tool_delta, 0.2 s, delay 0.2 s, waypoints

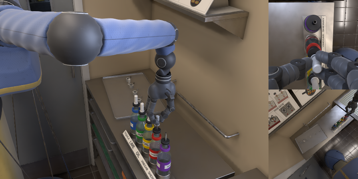R 99 652 885, -5 100 -1, -95 -5 -31, 1, tips 0 -12 176, 15 13 178, -15 10 178. Base. Camera 919, 0 50 86, 100 0 0

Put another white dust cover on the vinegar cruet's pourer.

R500499511500500500499t500508497i500495498m500494497 B500500501
